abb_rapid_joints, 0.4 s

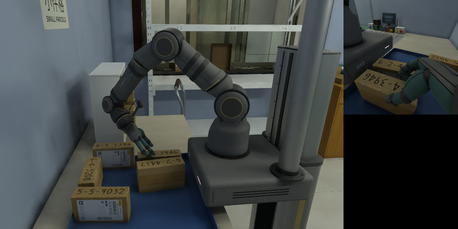R joints 17 42 -8 99 -157 -90 66, 311 -67 113, -65 0 -76, -1 100 0, 53, tips 13 6 105, 18 72 106, 4 72 105. Torso joints 575. Base. Camera 328 712 527, -11 -93 -34, -99 11 1
MoveAbsJ [17.3,42.0,-8.5,99.5,-156.5,-90.2,66.2], vmax, fine, tool0;
g_MoveTo 53.5;
Set_thumb [12.8,6.3,104.9];
Set_index [17.8,72.4,105.8];
Set_middle [3.5,72.3,105.0];
Set_torso [575.1];
Set_base [0.0,0.0,0.0];

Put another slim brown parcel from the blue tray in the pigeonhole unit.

MoveAbsJ [15.6,46.9,-11.1,98.8,-154.3,-87.2,63.4], vmax, fine, tool0;
g_MoveTo 53.8;
Set_thumb [12.9,6.0,104.8];
Set_index [17.8,72.6,105.8];
Set_middle [3.5,72.6,105.1];
Set_torso [574.3];
